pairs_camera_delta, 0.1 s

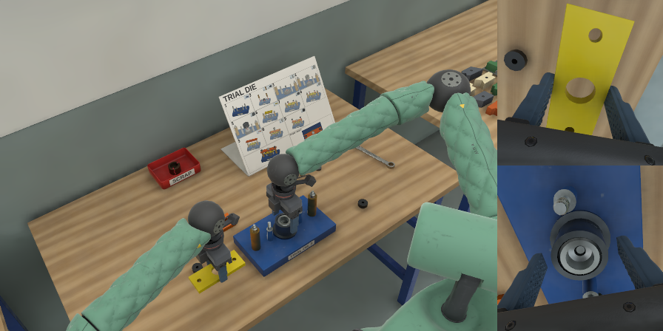R 108 164 1382, 7 73 68, 57 53 -63, 78. L -86 281 1244, 7 73 68, 57 53 -63, 56. Base. Camera 1147, -7 -73 -68

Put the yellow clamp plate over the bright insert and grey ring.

R: position x=-2 y=-23 z=-22 rotation rx=+0.0 ry=+0.0 rz=+0.1 | L: position x=+0 y=-19 z=-16 rotation rx=+0.0 ry=+0.0 rz=+0.1 grip=-10 | base forward=+0 left=+0 turn_left=+0.0
